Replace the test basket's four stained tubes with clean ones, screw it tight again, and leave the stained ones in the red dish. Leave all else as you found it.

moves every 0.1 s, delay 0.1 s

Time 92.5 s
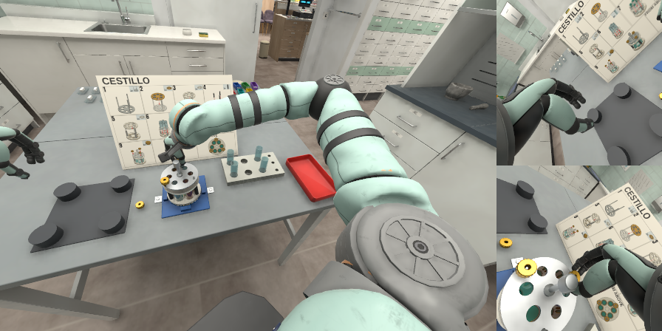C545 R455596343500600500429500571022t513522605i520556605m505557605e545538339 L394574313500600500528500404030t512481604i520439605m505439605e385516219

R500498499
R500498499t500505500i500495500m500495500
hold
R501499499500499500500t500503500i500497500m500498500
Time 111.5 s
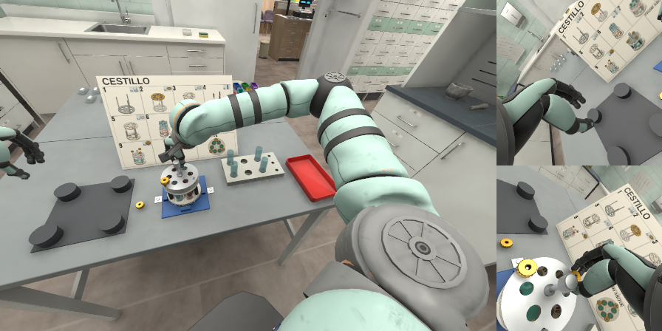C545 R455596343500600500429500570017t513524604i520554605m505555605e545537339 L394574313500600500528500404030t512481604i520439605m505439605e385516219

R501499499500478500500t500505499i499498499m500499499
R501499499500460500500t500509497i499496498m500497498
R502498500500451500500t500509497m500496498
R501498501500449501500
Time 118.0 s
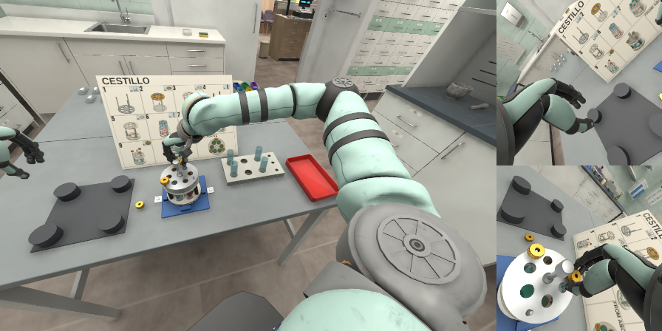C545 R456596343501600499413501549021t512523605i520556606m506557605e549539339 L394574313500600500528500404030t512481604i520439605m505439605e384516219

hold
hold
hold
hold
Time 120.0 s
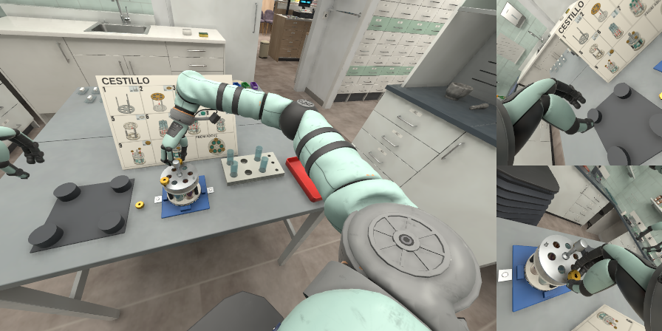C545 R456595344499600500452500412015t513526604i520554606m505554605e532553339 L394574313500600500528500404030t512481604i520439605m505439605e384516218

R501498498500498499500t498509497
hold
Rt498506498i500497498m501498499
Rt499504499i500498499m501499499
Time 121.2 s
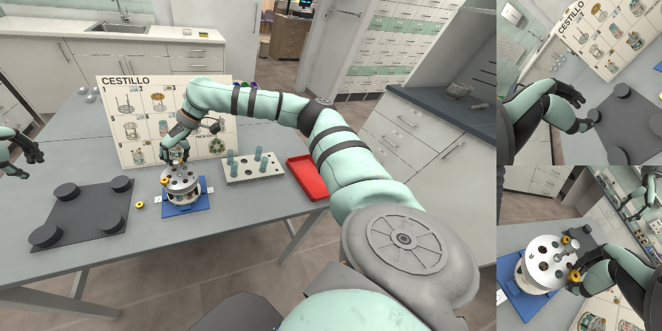C545 R455596344501600500409501458020t512523604i519556606m505556605e546550340 L394574313500600500528500404030t512481604i520439605m505439605e384516218

R500498498500550501500
R501498498500550501500m500501500
R500498498500550500500t500499500m501501500
R500498499501548500500
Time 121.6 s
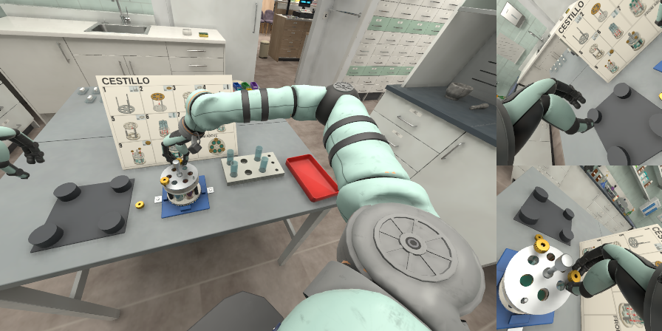C545 R456596343501600499405501532021t512523604i519557606m505556605e551541339 L394574313500600500528500404030t512481604i520439605m505439605e384516219

R500498499502530501500
hold
R501498499500502500500
hold
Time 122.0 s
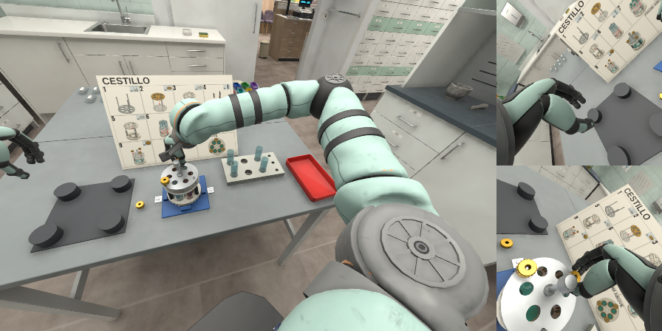C545 R455595343499600500429500570022t512522604i519557606m506557605e546538339 L394574313500600500528500404030t512481604i520439605m505439605e385516219

hold
Rt501503500i501496500m500498500
R500499499t501505500i501494500m500496500
R500499499500499499500i500495500m500496500
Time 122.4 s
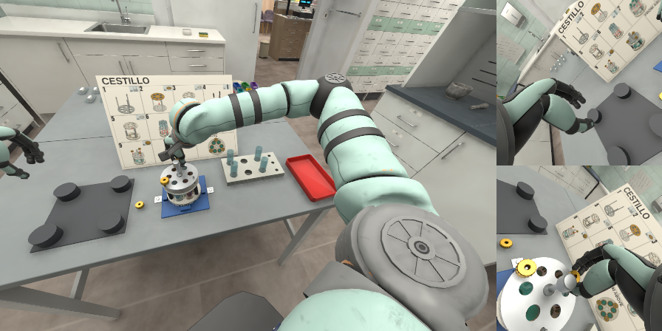C545 R455595343499600500429500571021t512522604i520556606m506556605e545537339 L394574313500600500528500404030t512481604i520439605m505439605e384516219

R501499499500495500500t500502499i499498499m499500500
R501499499500478500500t501506498i499497498m500499499
R502499499500459500500t501510497i499495498m500497498
R502499500500451500500t501510497m500496498
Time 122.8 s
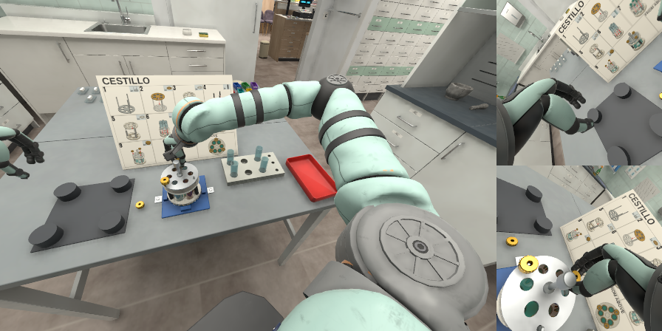C545 R455595343500600499419501559017t513525604i520553605m505555605e548539339 L394574313500600500528500404030t512481604i520439605m505439605e385516219

R501498501500449501500
R500498501500449501500t499508498i499494499m500495499
R500498500500449501500
R500499500500449501500i499494498m500496499
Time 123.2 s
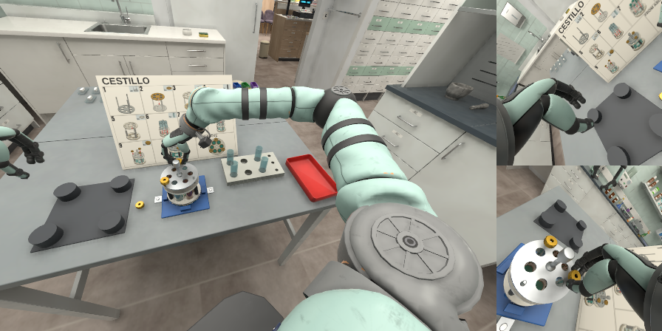C545 R456595344501600500401501488015t514526604i520554605m505554604e550545340 L394574313500600500528500404030t512481604i520439605m505439605e384516219

R500499500500449500500
R500499500500449500500
R499498499499452500500
R499498499500470500500
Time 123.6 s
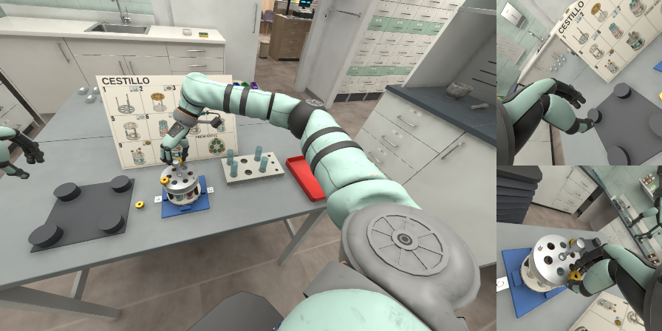C545 R456595344500600500437500422015t514526604i520553605m505554605e537552340 L394574313500600500528500404030t512481604i520439605m505439605e384516219

R500499499501489500500
hold
hold
Rt497506498i499496499m500497499
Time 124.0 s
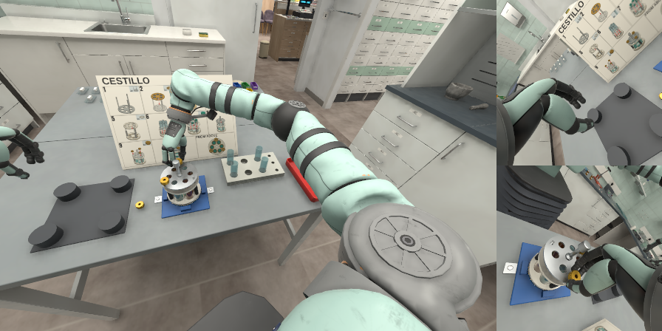C545 R455595344499600500461500408015t514526604i520553605m505554605e529553339 L394574313500600500528500404030t512481604i520439605m505439605e385516219

Rt497505499m500498499
Rt499502499i500498499m500499499
R500498499500502500500t501500500i500499500m500499500
R500498499500514500500t501500500i500501500m500501500
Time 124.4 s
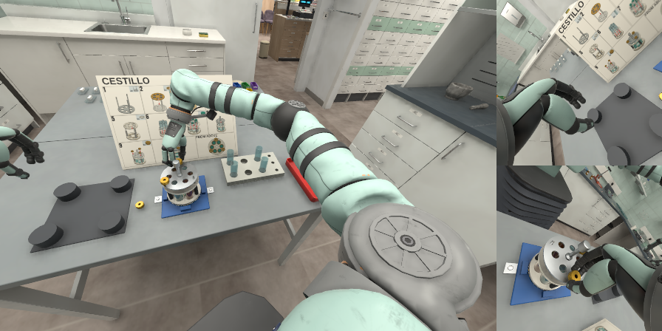C545 R455595344500600500460500408016t513525604i520553605m505554605e529553339 L394574313500600500528500404030t512481604i520439605m505439605e384516219

R501499499500533500500t500499500i500502500m500502500
R502499499500546500500t500499500
R502498499500550500500
R501498499500550501500
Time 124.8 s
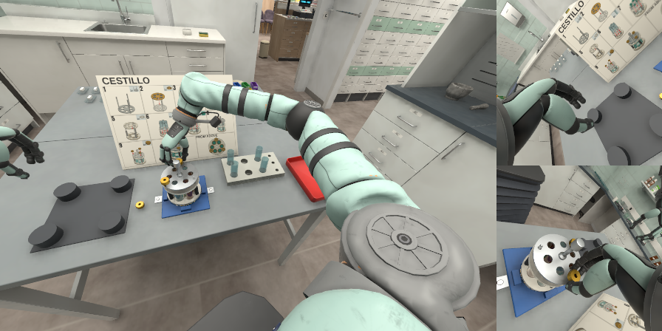C545 R455596344501600500425501433019t513523604i520555605m505556605e540552340 L394574313500600500528500404030t512481604i520439605m505439605e385516218

R501498498500550501500e523478499
R501498498500550501500 Le502498503
R500498498500550501500
R500497498500551501500
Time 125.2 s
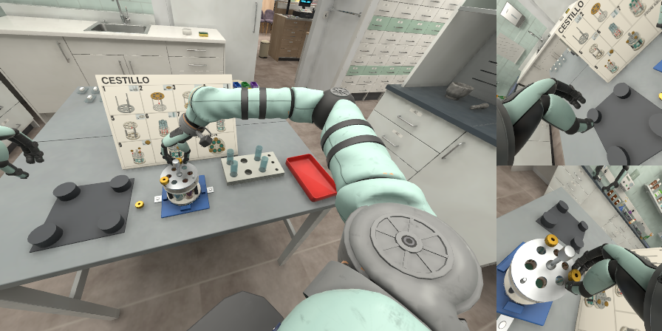C545 R456596344501600500400501504020t514523604i520556605m505556605e551543339 L394574313500600500528500404030t512481604i520439605m505439605e385516219

R500498498500551501500
R499498499501539501500t500499500
R500498499502519500500i500501500
hold
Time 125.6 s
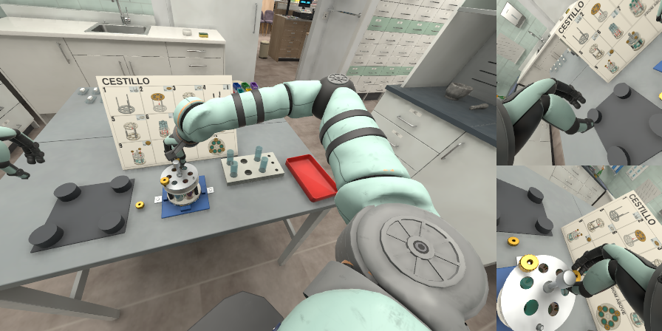C545 R455596343499600499426500567020t514523604i520556605m505556605e546537339 L394574313500600500528500404030t512481604i520439605m505439605e385515219

R501498500t499499500
hold
hold
Rt500505500i500495500m500496500
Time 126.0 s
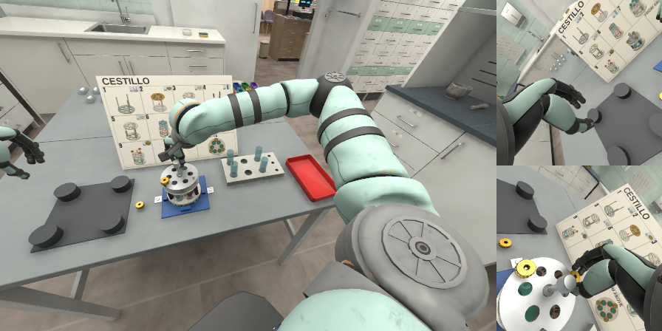C545 R455595344500600500429500571022t513522604i520557605m505556605e545537339 L394574313500600500528500404030t512481604i520439605m505439605e385515219

hold
R501499499500499500500t500502500m500496500
R501499499500495500500t500503499i499500500m500500499
R501499499499478500500t500507498i499498499m500499499
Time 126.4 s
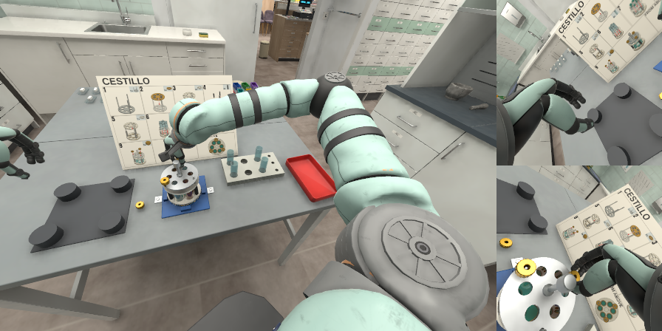C545 R455595344500600500428500569017t513524605i521554605m505554605e545537339 L394574313500600500528500404030t512481604i520439605m505439605e385515219

R501499499499459499500t501511497i499496499m500497499
R501499500500451500500
R501498500500450501500i499494498m500495498
R500497500500449501500t499509497m500495498
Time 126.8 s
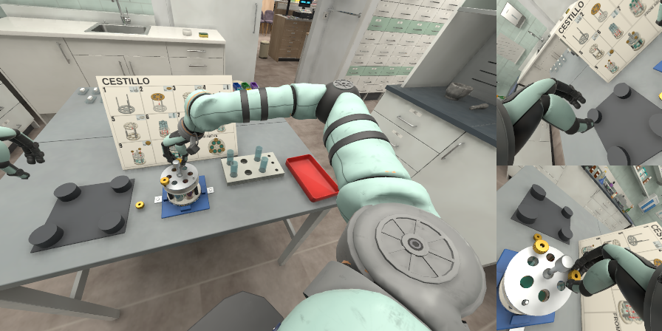C545 R455596344501600500401501517015t514526604i520554606m505554605e551540339 L394574313500600500528500404030t512481604i520439605m505439605e385515219

R500497500500449501500t498508498
R500496499499449501500
R500496499499449500500
R500496499500448500500
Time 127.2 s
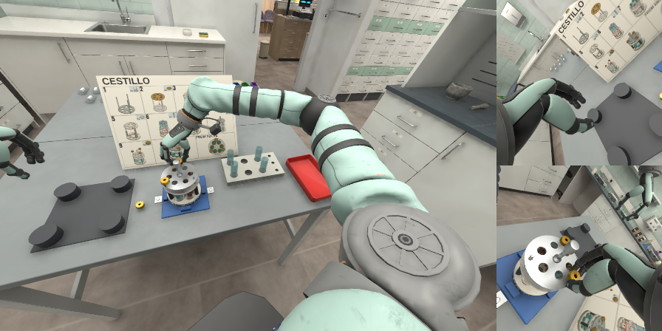C545 R456595344501600500418501443015t514526604i520554605m505554605e545549340 L394574313500600500528500404030t512481604i520439605m505439605e385515219

R500497498500452501500
R499498498500470500500
R500499499500489499500
hold
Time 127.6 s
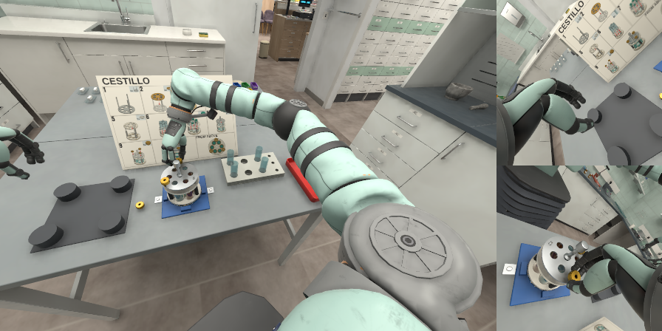C545 R455595344500600500460500408015t512526604i520553605m505554605e530552339 L394574313500600500528500404030t512481604i520439605m505439605e385515219

hold
R501497499
R500496499
R500496498
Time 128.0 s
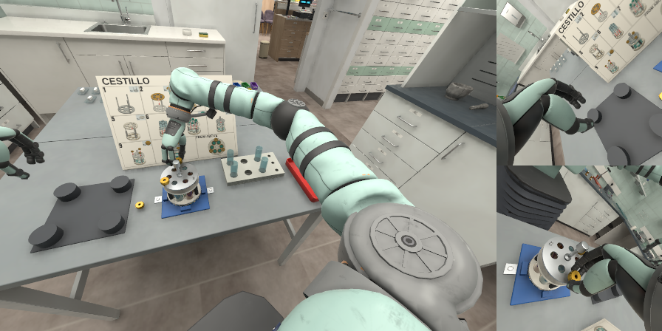C545 R455594344500600500461500408015t512526604i520553605m505554605e529552338 L394574313500600500528500404030t512481604i520439605m505439605e385515219

hold
hold
hold
R501490500
R501480502e495497499
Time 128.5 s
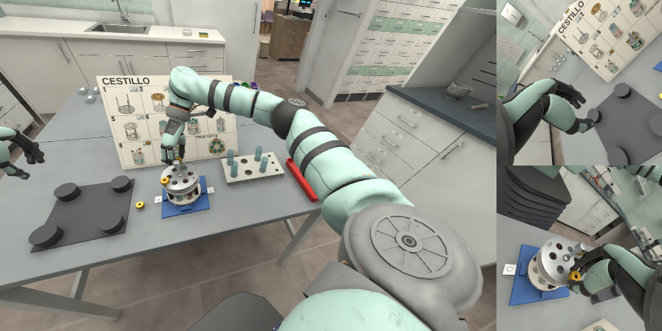C545 R455594344500600500461500408015t512526604i520553605m505554605e529552338 L394574313500600500528500404030t512481604i520439605m505439605e385515219

R500472506e491495498
R502470508500502500500e492493498
R513477502500511500500e516499503
R526488493500520500500
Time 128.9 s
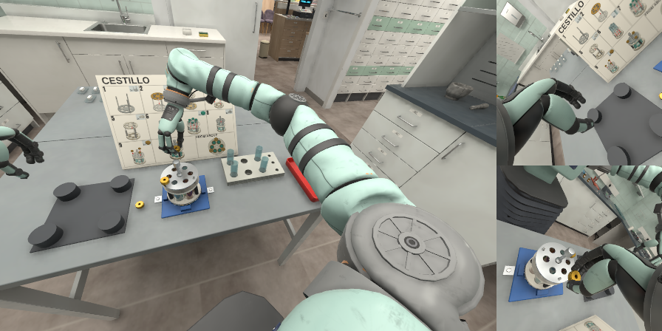C545 R456583346500600500459500409015t512526604i520553605m505554605e527549338 L394574313500600500528500404030t512481604i520439605m505439605e385515218

R537498486500526500500t501510497i499496499
R542503481500530500500
R544505478499531500500
R543505478499531500500
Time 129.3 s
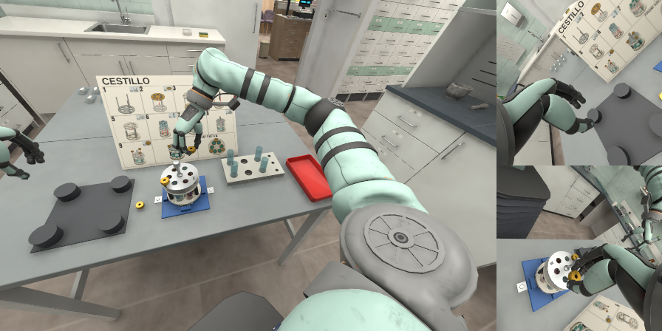C545 R469582341500600501429501430015t513526604i520553605m505554605e553550339 L394574313500600500528500404030t512481604i520439605m505439605e385515218

R541506478499530500500
R539508479499530500500
R535512482499530500500
R530518485499528500500
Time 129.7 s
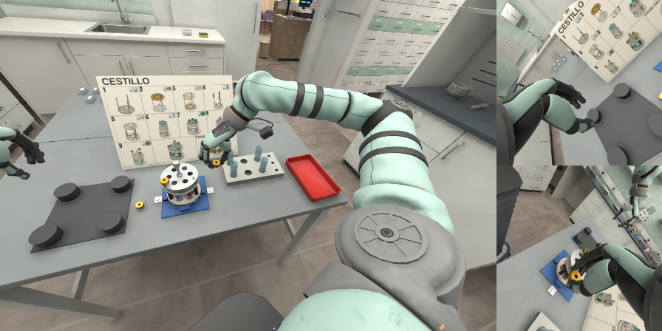C545 R487585332500600501405500470015t513526604i520553605m505554605e580543330 L394574313500600500528500404030t512481604i520439605m505439605e385516219

R524526487499518500500
R518534489
R510543494500501500500
R504546498
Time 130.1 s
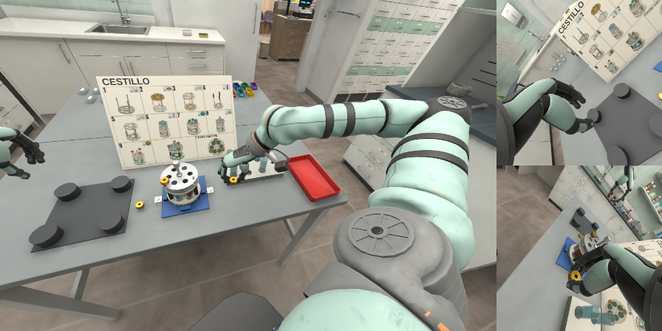C545 R498597327500600500400500497015t513526604i520553605m505554605e592538321 L393574313500600500528500404030t512481604i520439605m505439605e384516219

R501541498
R500532498
R500521498
R501513498
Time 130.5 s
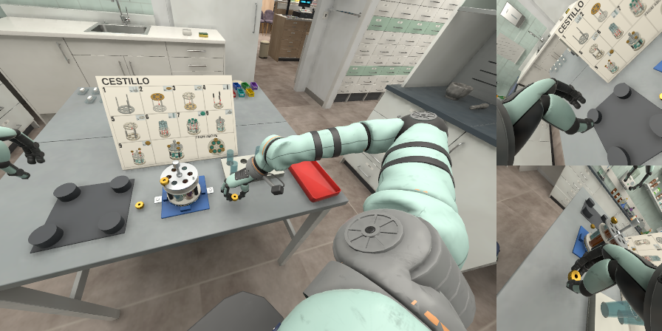C545 R499616326500600500400500498015t513526604i520553605m505554605e591547323 L393574313500600500528500404030t512481604i520439605m505439605e385516219

R501508499
R500506499
R500503499
R500500499
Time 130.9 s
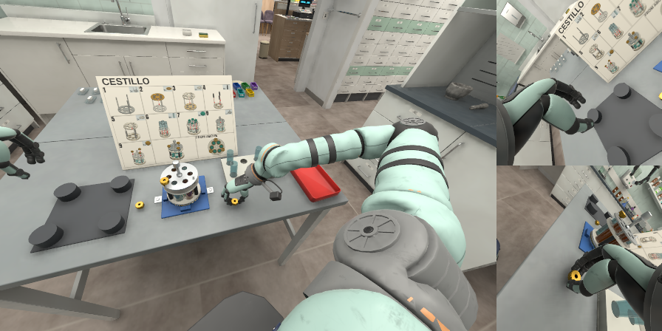C545 R499621326500600500400500498015t513526604i520553605m505554605e590551324 L393574313500600500528500404030t512481604i520439605m505439605e385516219

hold
hold
Rt500504499i500498499m500497499
Rt501500500i500500501m500499500
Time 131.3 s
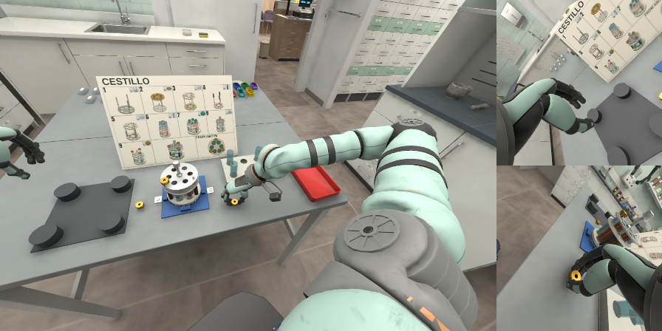C545 R499621326500600500400500498015t513526604i520554605m505554605e590551324 L393574313500600500528500404030t512481604i520439605m505439605e385516219

Rt500499500i500501500m500501500
Rt500499500i500502500m500502500
Rt500498500i500502500m500503500
Rt500497500i500503500m500503500
Rt500495500i500504500m500504500
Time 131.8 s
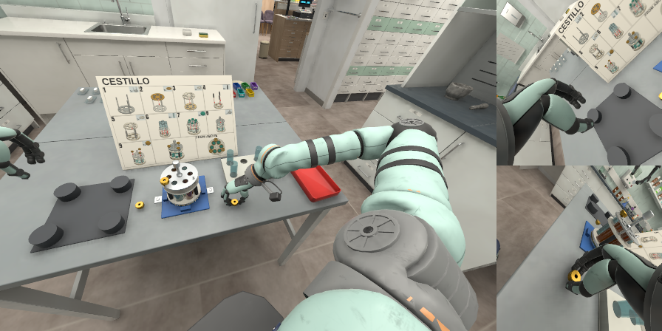C545 R499621326500600500400500498019t513524604i520556605m505556605e590551324 L393574313500600500528500404030t512481604i520439605m505439605e385516219

Ri500504500
Rt500497500m500502500
hold
R500493499
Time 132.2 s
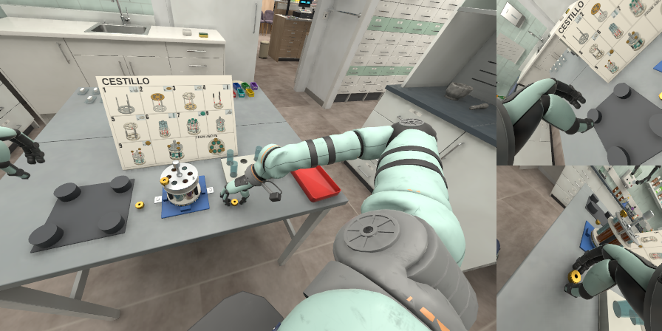C545 R499621326500600500400500498028t513519604i520560605m505560605e590551324 L393574313500600500528500404030t512481604i520439605m505439605e385516219

R500483499
R500471498
R500459499
R498451498
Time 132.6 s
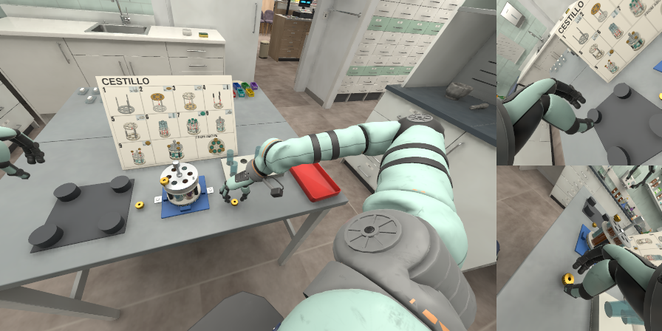C545 R499614326500600500400500498029t513519604i520560605m505560605e591546323 L393574313500600500528500404030t512481604i520439605m505439605e385516219

R496448498
R489452498499504500500
R479460497499511500500
R468471496500519500500e472505521
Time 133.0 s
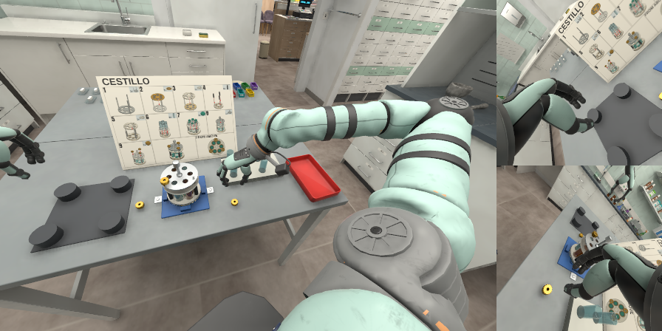C545 R496593326500600500400500500029t513519604i520560605m505560605e591537321 L393574313500600500528500404030t512481604i520439605m505439605e384516219

R458481495500526500500e456511531
R451486494500530500500e439515534
R448489494501531501500e429510530
R447491492501531501500e420500521
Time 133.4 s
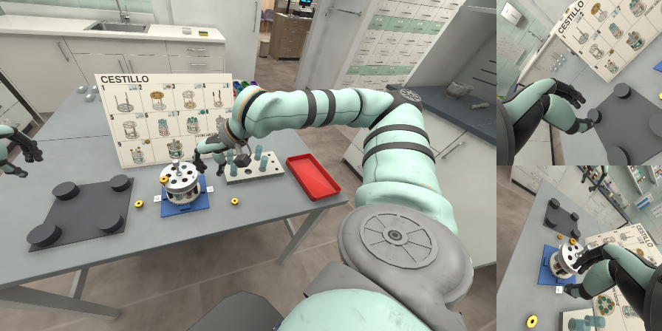C545 R480584325501600499407501536029t513519604i520560605m505560605e574540333 L394573313500600500528500404030t512481604i520439605m505439605e385515218

R447491492501531501500
R451493493501530501500
R458498495501529500500
R472507499501521500500
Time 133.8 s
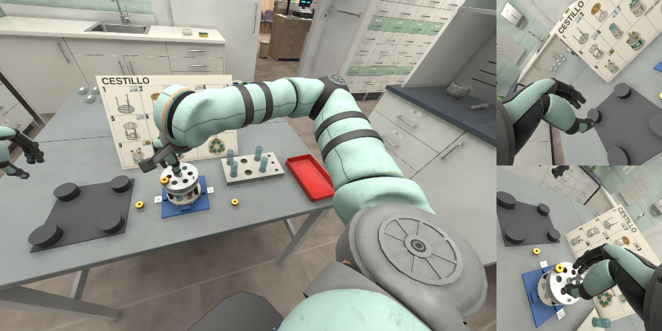C545 R457581323500600499433501574029t513519604i520560605m505560605e540537339 L394574313500600500528500404030t512481604i520439605m505439605e385515219

R490520505501510501500
R503526507
R506523505
R504518502
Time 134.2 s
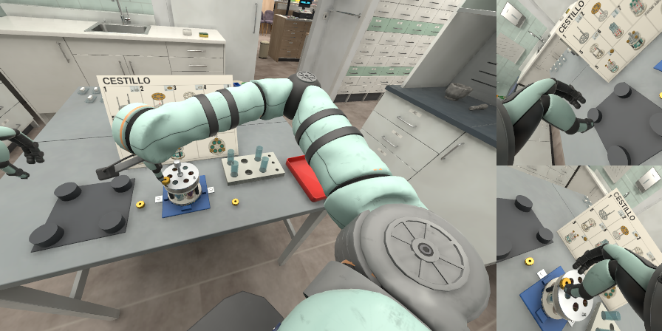C545 R450588325500600500449500586029t513519604i520560605m505560605e530539338 L394574313500600500528500404030t512481604i520439605m505439605e385515219

R502516500
R501511499
hold
hold
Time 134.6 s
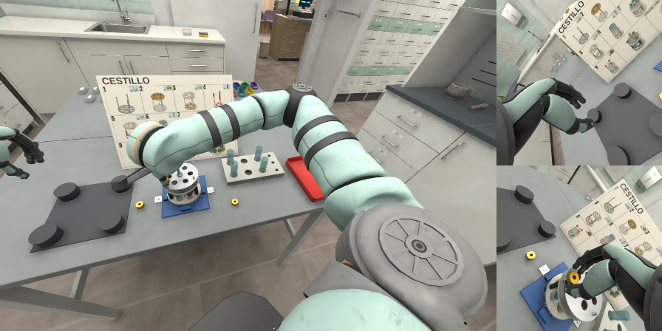C545 R451595325500600500448500586029t513519604i520560605m505560605e530544339 L394574313500600500528500404030t512481604i520439605m505439605e385515219

hold
hold
Rt500503500i500497500m500498500
Rt500505500i500494500m500496500
Rt500505500m500496500
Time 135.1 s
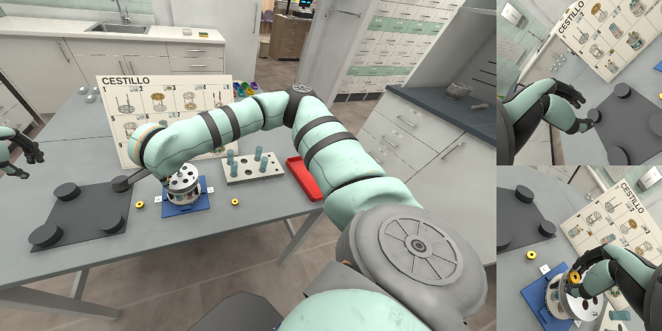C545 R451596325500600500448500586026t513520604i520559606m505559605e530544339 L394574313500600500528500404030t512481604i520439605m505439605e385515219

R501499499500499500500t500505500i500494500m500495500
Rt500504500m500496500
Rt500502500i500499500m500498500
R501499499500499500500t500503499i499498499m500499499
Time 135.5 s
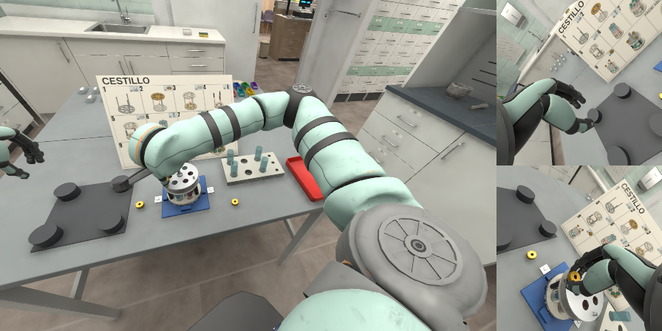C545 R451596325500600500448500585017t513524605i520553606m505555605e530544339 L394574313500600500528500404030t512481604i520439605m505439605e385515219

R501499499500496500500t500507498i499496499m500497499
R501498499500482500500t500510497i499494498m500496498
R501498500500466500500t500509497
R501499500500459500500t500510497i499493498m500495498
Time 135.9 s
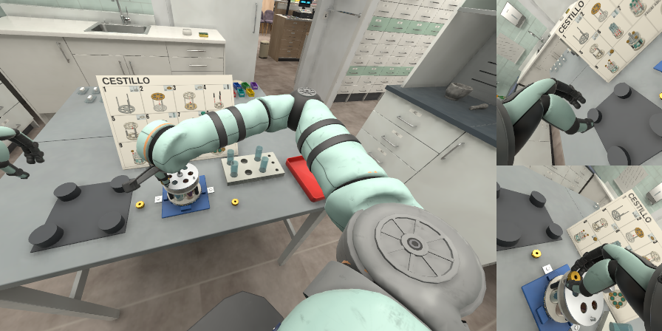C545 R451596325500600500432500573015t513526604i520553605m505554605e533546339 L394574313500600500528500404030t512481604i520439605m505439605e385515219

R502499500500458500500i499494499
R501498500500458501500
R500498500500458501500i499494498
R501499500499457500500
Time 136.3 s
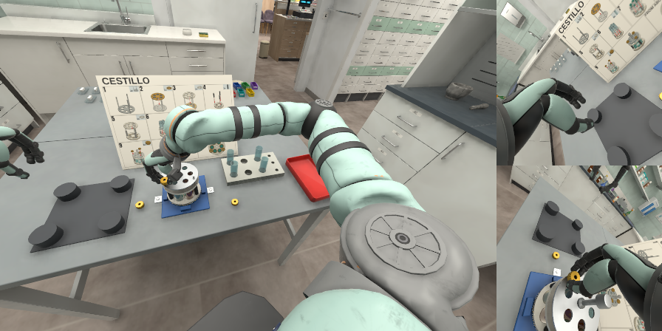C545 R451596325500600500402500518015t513526604i520552606m505554604e545552340 L394574313500600500528500404030t512481604i520439605m505439605e385515219

R501498500499460500500
R500498500499476501500
R500499500500492501500
hold
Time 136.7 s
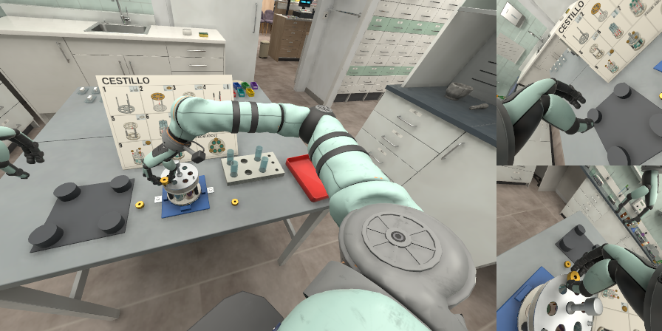C545 R451596325499600500404499472015t514525604i520552605m505554604e546555340 L394574313500600500528500404030t512481604i520439605m505439605e385515219

hold
R500498500500501499500t500507498i499495499m500497499
R500498500500505499500t500502500i500498500m500499500
R500499499500523500500t500499500i500501500m500501500e502496500
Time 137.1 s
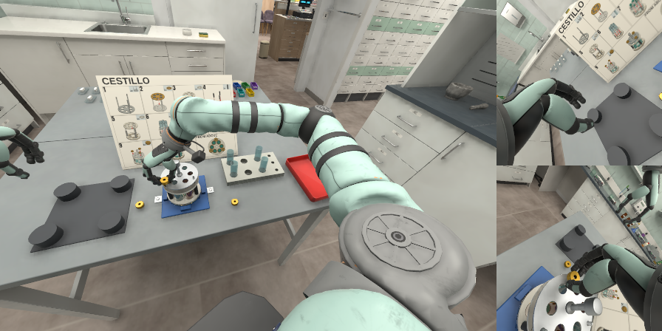C545 R451596326500600500404500473015t514525604i520553606m505554605e545555340 L394574313500600500528500404030t512481604i520439605m505439605e385515219

R501499499500541500500t500499500m500501500
R501499498500549500500t500499500i500502500m500502500
R501498498500551500500m500502500
R500498498500551500500
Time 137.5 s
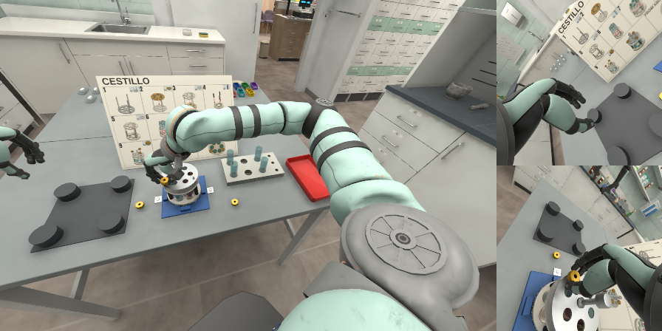C545 R451596325501600500406501533019t514523604i520555606m505556605e545551340 L394574313500600500528500404030t512481604i520439605m505439605e385515219

R499498498500551500500
R500498498500550500500m500499500
R500498498501550499500t500499500i500502500m500499500
R500499498501551499500
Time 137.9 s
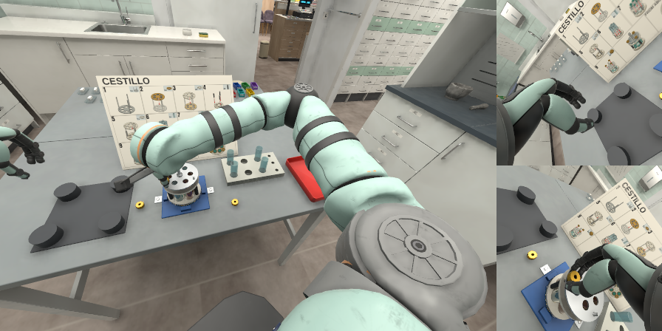C545 R451596325499600499456501590020t514523605i521555606m505556605e531544339 L394574313500600500528500404030t512481604i520439605m505439605e385515219

R500498499501547499500
R501497499501529499500
R502497499500511499500
hold
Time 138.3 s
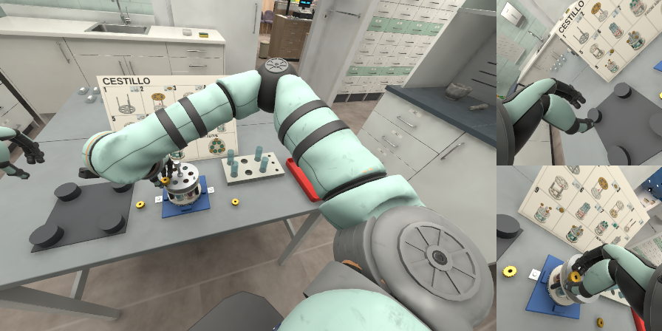C545 R451596326499600500509500600021t514522605i521557606m505556605e515532332 L394574313500600500528500404030t512481604i520439605m505439605e385515219

R502499499
hold
hold
Rt499505500i499494499m500496500
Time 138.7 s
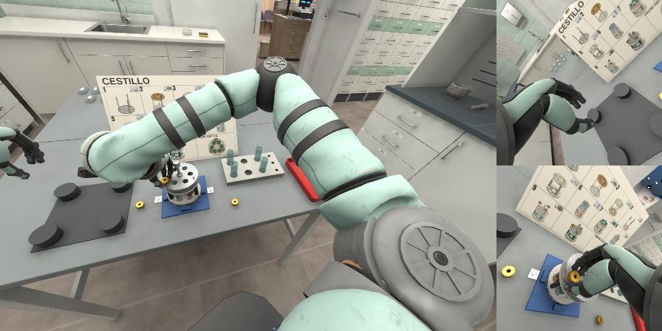C545 R451596325500600500510500600021t514522605i521557606m505556605e514531332 L394574313500600500528500404030t512481604i520439605m505439605e385515219

R501498499500499500500
Rt499502500i499498500m500499500
R501499499500496500500t500505498i500498499m500498499
R501499498500478500500t501509497i499496499m500497498
